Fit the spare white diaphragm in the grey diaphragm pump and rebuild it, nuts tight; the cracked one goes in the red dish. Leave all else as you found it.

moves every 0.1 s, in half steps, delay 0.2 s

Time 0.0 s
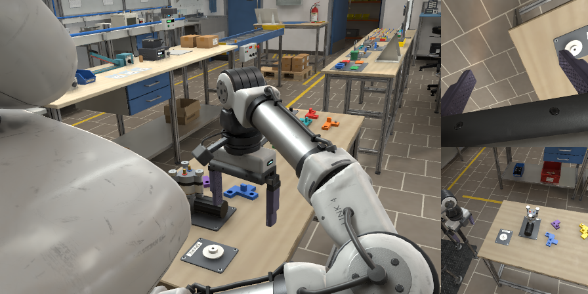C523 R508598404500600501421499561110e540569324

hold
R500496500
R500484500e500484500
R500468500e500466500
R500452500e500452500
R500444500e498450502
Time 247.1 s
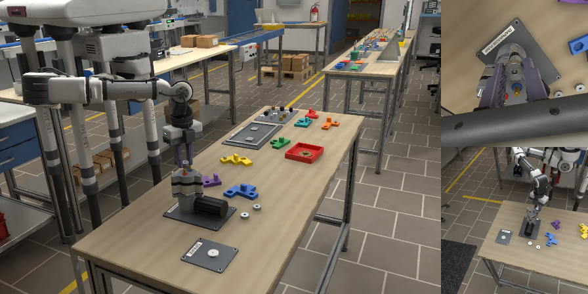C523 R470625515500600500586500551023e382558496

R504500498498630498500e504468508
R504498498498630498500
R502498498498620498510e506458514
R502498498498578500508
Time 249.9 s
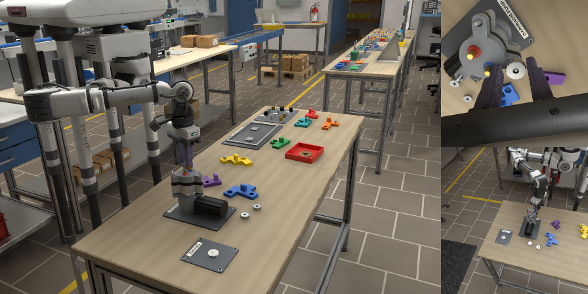C523 R470625515500600500429500570031e382569494

R500500500500378502500e504516496
R500500500500378500500
R500502500500386500489
R500502500502426500500
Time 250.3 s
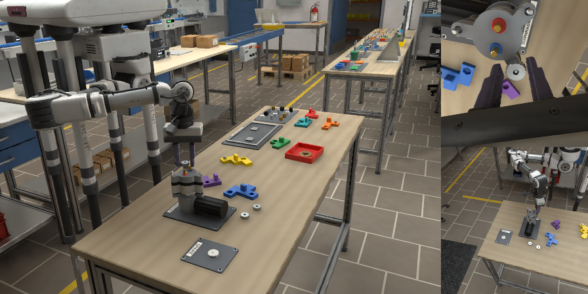C523 R470625515500600500400500492031e382573494

R500500500500468500500
R500500500500494500500
hold
hold
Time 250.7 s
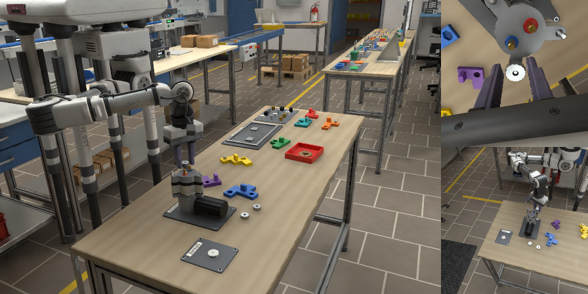C523 R470625515500600500419500441027e383576494

hold
hold
R500500500500548500500
R500500500500596500500e500490500
R502500502500622500500
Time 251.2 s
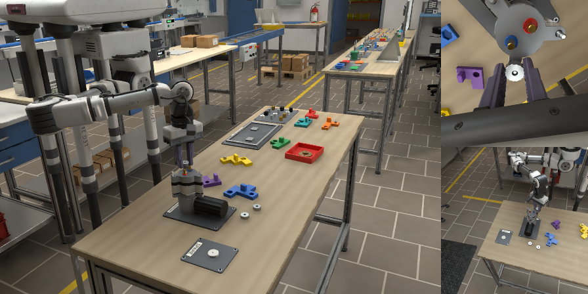C523 R470625515500600500418500443023e383576494

R502500502498622500500e500484498
R502500502498622500500e500482500
R504500502498622498500
R504500502500624498500e500484502
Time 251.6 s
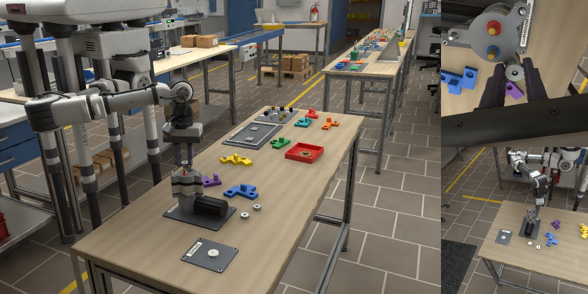C523 R470625515500600500402499522023e382575494

R504500500500624498500
R506500500498624498500
R506500500498622498500e500484500
R506500500498622498500e502476502
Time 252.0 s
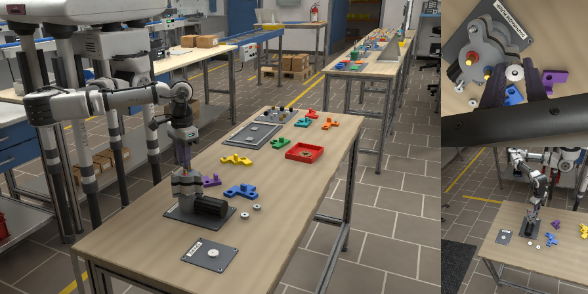C523 R469625515499600500462500593023e382570494

R506500498498624496500
R506500498498624498500
R506500498498622498500e502476502
R506500496498622498500
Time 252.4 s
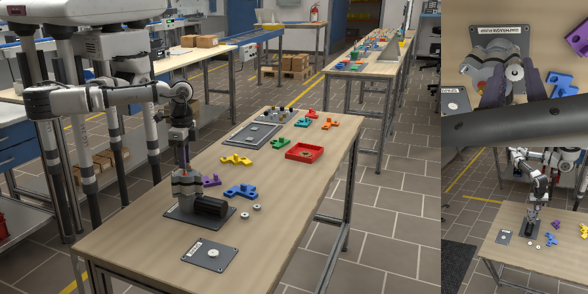C523 R469625515499600500536500593023e382567494

R506500496496624498500
R506500496496624498500e500478502
R504500496496624498500
R504500496498624498500e500470506
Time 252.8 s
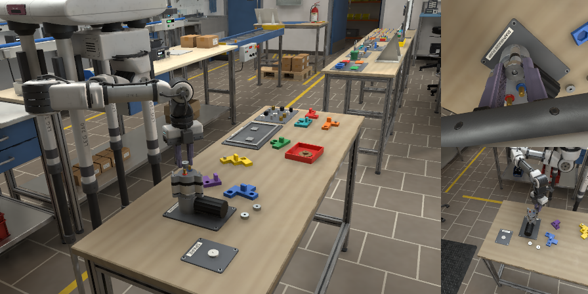C523 R470625515499600500594501534023e382563495

R504500496498616498500
R504500496498576498500
hold
R502500496
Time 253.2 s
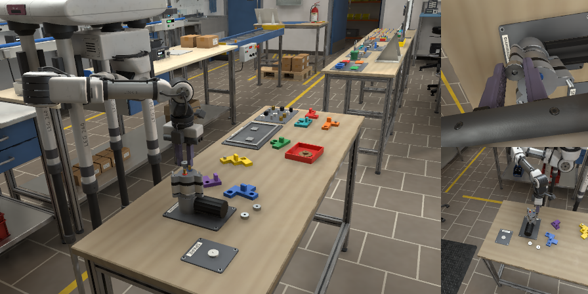C523 R470626515500600501590501455023e382558496

hold
R500500500500500500500
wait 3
R500500500500500500510
hold
hold
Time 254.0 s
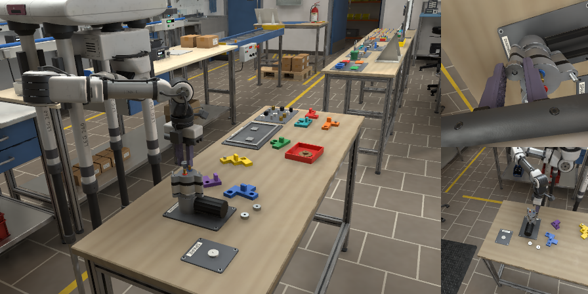C523 R470626515500600501587501450023e382558496

hold
hold
R500486498498500500500
R502468496
R508452492498492500500
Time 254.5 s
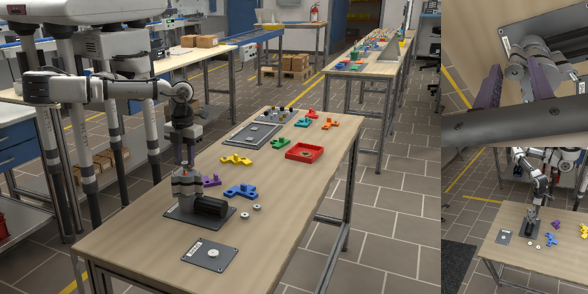C523 R470626515500600501587501450033e382558496

R516448490500480500500
R538460479502460500500
R561480467502440500500
R579502459502422500500e575520467
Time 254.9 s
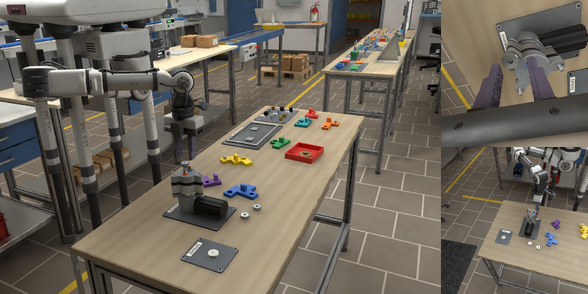C523 R471617514500600499590500456033e383555496

R583516455500412500500e581526469
R581526457500406500500e580530473
R575532459500404500500
R571538461500404500500
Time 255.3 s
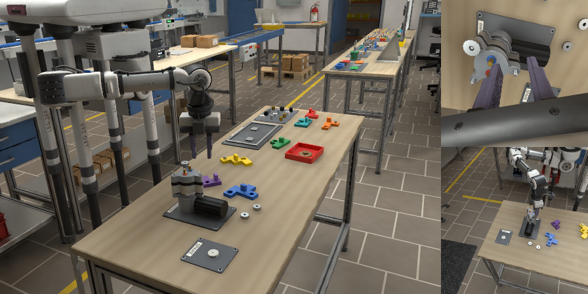C523 R486616506500600500600500504033e397558490

R567546463500404500500e562542485
R565554465500404498500e558540489
R561562467500406498500e554540493
R554572471500410500500e552542495
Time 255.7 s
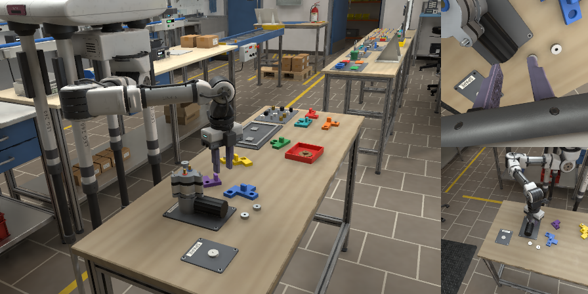C523 R501623498500600500575500566033e411566486

R546580477500418500500e544542497
R530572486500436500500
R514562492500456498500
R506532496500476498500
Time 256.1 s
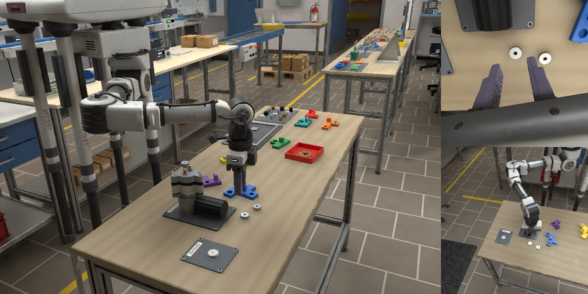C523 R512637492500600500522500598033e422574485

hold
hold
hold
R500518500
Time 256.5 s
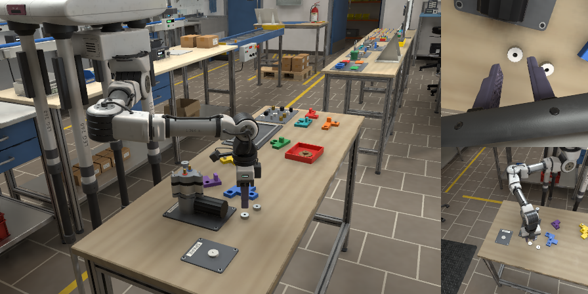C523 R514645491500600500501500600033e424579485

R500538500
R500550502
R500546502e506518502
R500538502e506514502
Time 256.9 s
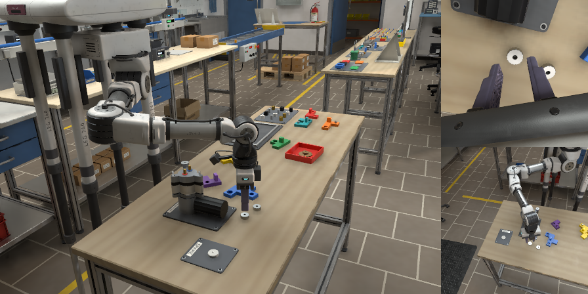C523 R514649491500600500501500600033e424581485

R500528500e502506500
R500516500e500504500
Re500502500
hold
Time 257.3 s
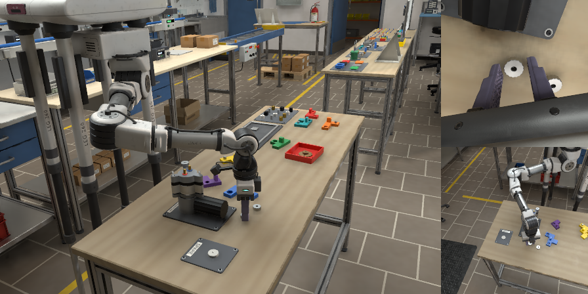C523 R514657491500600500501500600033e425584485

R500500500500500500485
hold
hold
hold
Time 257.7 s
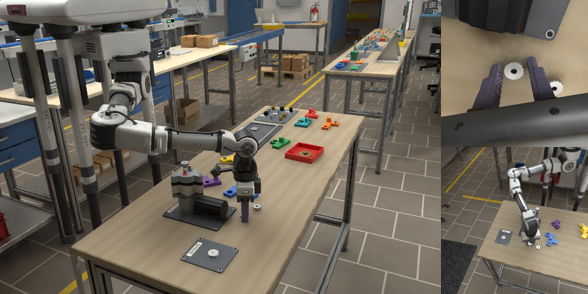C523 R514658491500600500501500600033e425585485

hold
hold
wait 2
R498476500500492500500
R494448500500478500500
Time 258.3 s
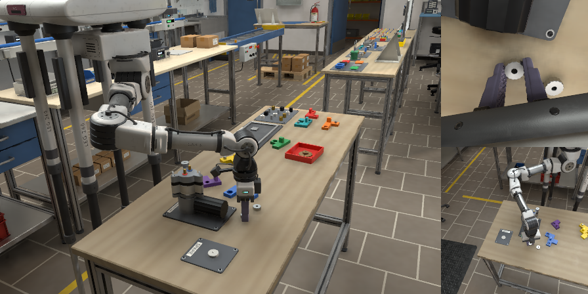C523 R514658491500600500501500600023e425585485

R484418502500456500500
R470400508500436500500
R454392511500418500500
R442394515502408502500e442442503
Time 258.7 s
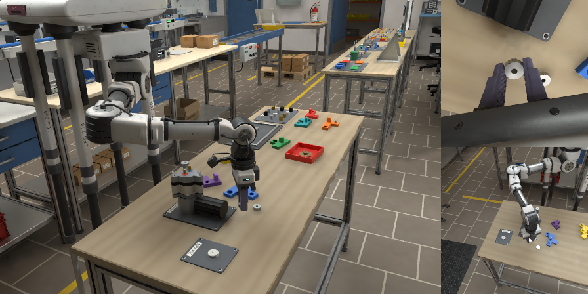C523 R512646492500600500480500598023e423580485

R432402517502404502500e434448507
R424412519502406500500e424458511
R416426521502412500500e416474515
R414442521500424502500e420480519
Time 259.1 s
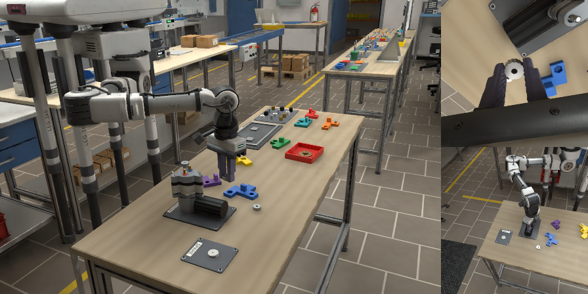C523 R500625495500600500425500567023e411569486

R428474519500442502500e434500517
R448504513502462502500e450514513
R472526506502480500500e472516508
R490536502500490500500
